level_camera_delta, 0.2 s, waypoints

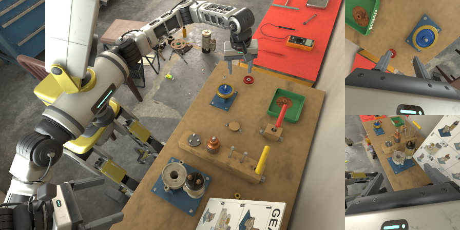R -212 515 126, 72 58 38, 60 -25 -76, 110. L 193 612 612, 12 99 0, -98 12 15, 60. Base. Camera 731, -9 82 56, 99 11 0

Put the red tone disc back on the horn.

R500500500 L524502518494459495500 B500500500
